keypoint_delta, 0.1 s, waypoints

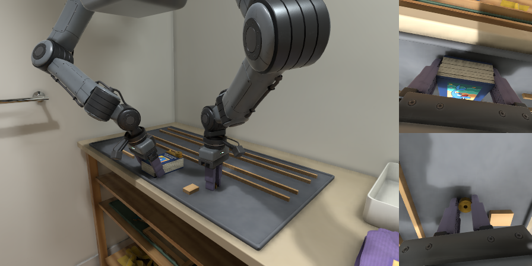R 47 354 660, 0 100 0, -58 0 -81, 24. L -157 349 754, 28 92 27, -69 0 72, 84. Base. Camera 372, 0 28 96, 100 -1 0

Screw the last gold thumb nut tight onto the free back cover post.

R500485500496500493504500507 L500500500509501491491501510 B500500500
